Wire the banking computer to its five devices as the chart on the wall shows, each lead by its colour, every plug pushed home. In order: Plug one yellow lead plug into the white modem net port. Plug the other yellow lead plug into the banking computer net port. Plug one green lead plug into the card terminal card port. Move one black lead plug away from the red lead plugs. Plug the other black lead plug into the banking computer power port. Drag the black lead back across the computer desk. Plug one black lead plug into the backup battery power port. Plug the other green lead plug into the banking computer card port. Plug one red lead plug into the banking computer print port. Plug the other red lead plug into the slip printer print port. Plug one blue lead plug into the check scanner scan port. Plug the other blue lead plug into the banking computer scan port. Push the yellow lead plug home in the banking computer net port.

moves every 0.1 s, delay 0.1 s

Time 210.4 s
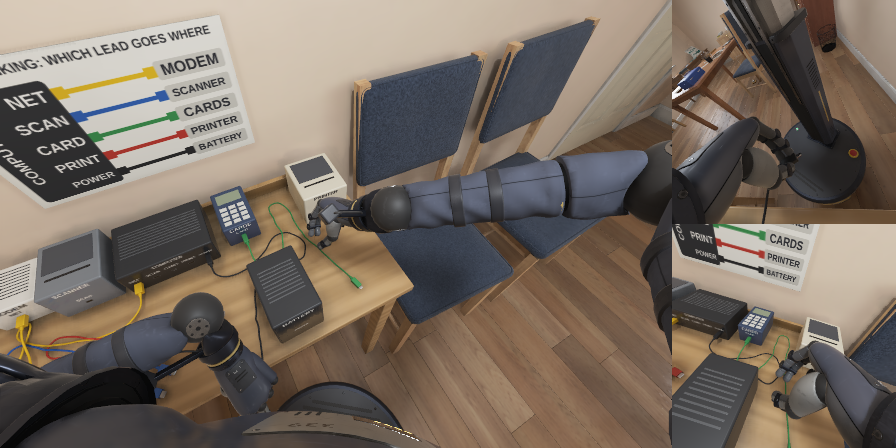C555 R491629339462591483459500591020t515529624i524564625m507565626r490540566l479539560e592554308 L461656264490599490428500570007t515464624i523441625m506442625r490457556l478458551e384603247 E509554

L505497502499522500500
L505497502500523500500
L506497504500523500500e517510531
L508498505500523500500e515505539
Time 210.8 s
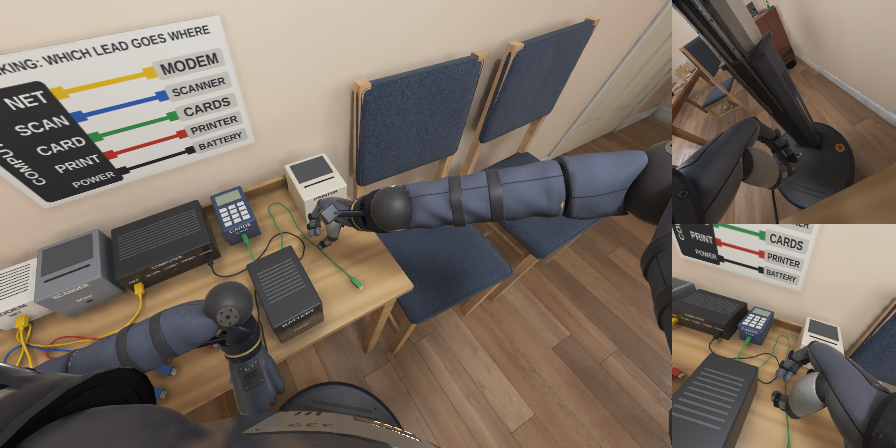C555 R491629339462591483459500591020t515529624i524564625m507565626r490540566l479539560e592554308 L463655266488599494457500590007t516464624i523441625m506442625r490457556l478458551e391610257 E509554

L509499506500523500500e516503541
L509498506499522500500e519501540
L509498506499522500500e520499539
L509498506500523500500e522497539
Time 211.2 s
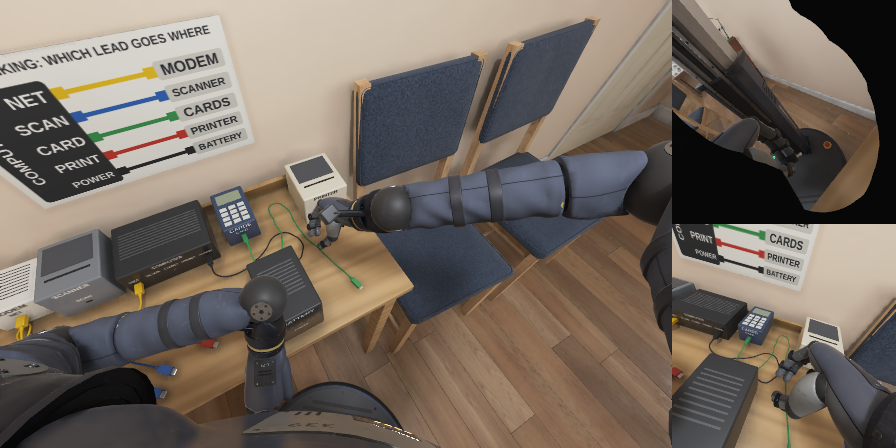C555 R491629339462591483459500591020t515529624i524564625m507565626r490540566l479539560e592554308 L467654269486599498491500600007t516464624i523441625m506442624r490457556l478458551e399612274 E509554

L509498506500523500500e523495538
L509498506500522500500t501476490m500509496e524493537
R498500499500497500500 L510498506500522500500e526491535
R495500498500494501500 L510498506499523500500e527489534
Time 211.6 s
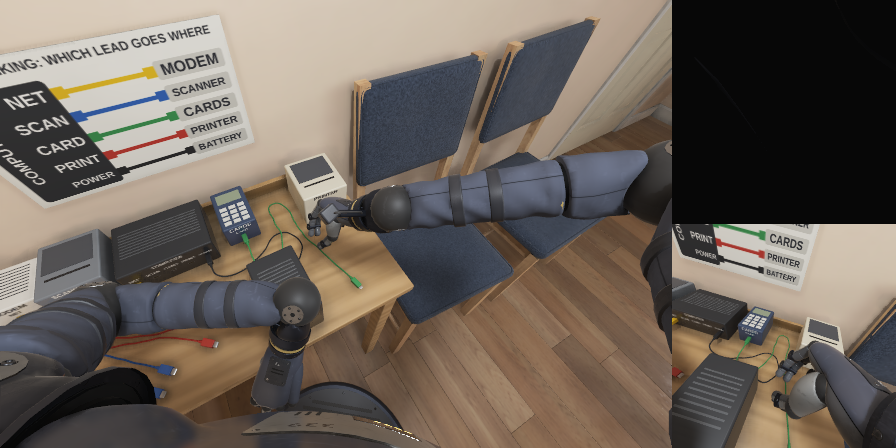C555 R491629339462591483459500591020t515529624i524564625m507565626r490540566l479539560e592554308 L470653271486599503521500598007t516464624i523441625m506442624r490457556l478458551e408609291 E509554

R490499496499489501500 L510498506499523500500e529486534
R487500494499484501500 L509498507500522500500t500477490e529485532
R486499495499483502500 L509497506500519500500e527485526
R485499495498485502500 L509497505500516500500e525486521
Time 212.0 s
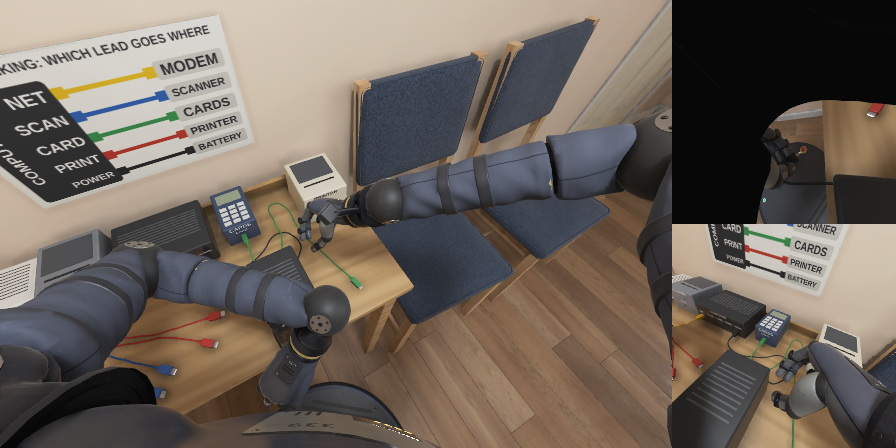C555 R486629337465590474442500581020t515529624i524564625m507565626r490540566l479539560e586547311 L475652275488599508557500582007t516464624i523441625m507442625r490457556l478458551e421603306 E509554

R486498497499486502500 L509497504500516499500e525485520
R486497498500484502500e433457499 L510498505500517499500e529483521
R485497497499482502500e455484498 L512498506499519500500e533481520
R484499493497480501500e471503501 L515498507499520500500e537478519
